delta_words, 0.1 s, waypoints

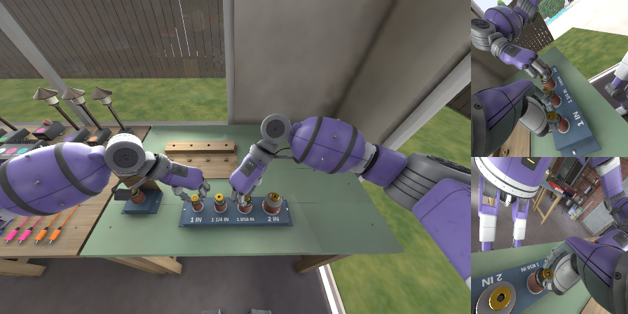R 31 432 227, 0 100 0, -76 0 -65, 16, tips 12 31 123, 25 61 124, 6 63 124, -11 43 56. L -124 433 227, 0 100 0, -99 0 -13, 16, tips 19 -31 124, 24 -63 125, 5 -61 124, -10 -43 55. Base. Head 0 48. Camera 528, 0 74 67, 100 0 0

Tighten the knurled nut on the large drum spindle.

R left 1 cw 7 close 15t508523492i498490497m500490496r500500500 L near 1 cw 7 close 15t496478492i498510497m500507497r500500500 B500500500 E502499
